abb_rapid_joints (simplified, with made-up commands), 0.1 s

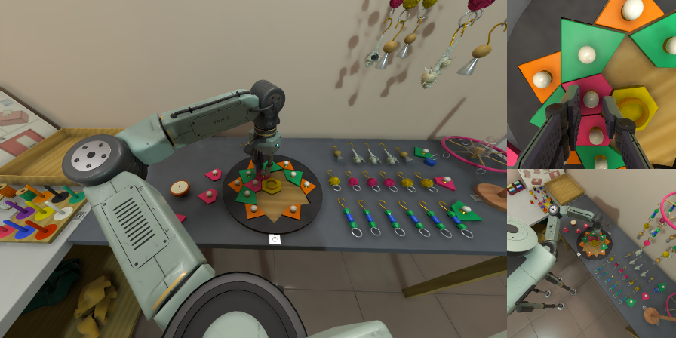R joints -38 104 77 112 -108 -97 -24, 637 -149 48, 0 0 -100, -79 -62 0, 25. Torso joints 608. Base. Head -13 45. Camera 236 -19 462, 69 -16 -70, -23 -97 0
MoveAbsJ [-38.5,103.7,76.8,112.1,-107.9,-96.6,-24.3], v10, fine, tool0;
g_MoveTo 24.9;
Set_torso [608.5];
Set_base [0.0,0.0,0.0];
Set_head [-13.4,44.7];

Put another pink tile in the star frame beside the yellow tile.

MoveAbsJ [-42.9,104.6,73.2,114.0,-110.5,-98.8,-23.1], v200, fine, tool0;
Set_base [-0.1,0.0,0.0];
